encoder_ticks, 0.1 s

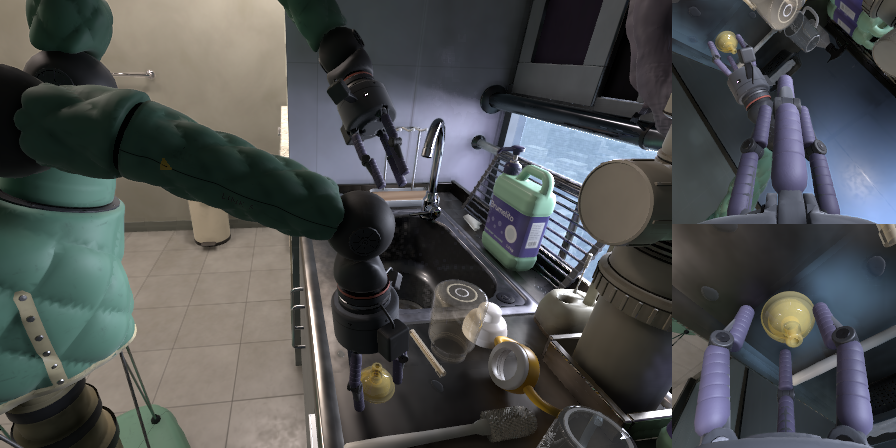R joints -47 99 1 29 -15 60 91, 495 396 17, 8 9 -99, 58 80 12, 64. L joints 61 -7 24 107 62 43 29, 394 520 267, 73 -16 -66, 48 82 32, 33. Torso joints 256. Camera 719 134 428, -68 58 -44, 64 77 3
1510,3175,2060,2373,1875,2729,3085,64,2741,1971,2323,3265,2753,2538,2380,33,256

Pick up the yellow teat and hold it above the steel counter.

1509,3154,2072,2399,1871,2749,3091,64,2741,1972,2323,3264,2752,2538,2380,33,256
